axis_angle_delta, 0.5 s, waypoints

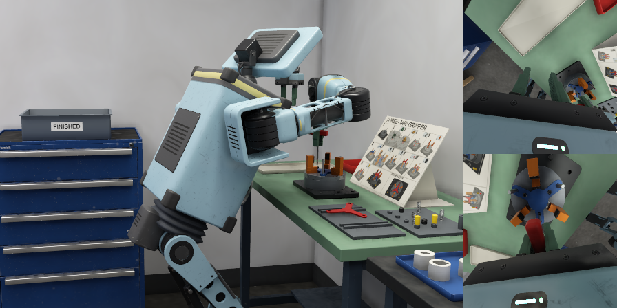R 437 76 177, 0 0 -100, -87 -49 0, 17. L 455 359 306, 0 0 -100, 49 -87 0, 38. Base. Camera -628 -1768 487, 36 92 -17, 93 -36 1

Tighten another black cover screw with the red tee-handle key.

right position: 0.2 -0.1 -0.1; rotation: 0.00 0.00 1.00 62.4; gripper: 0.8
left position: 0.0 0.0 0.0
base: 0.0 0.0 0.0
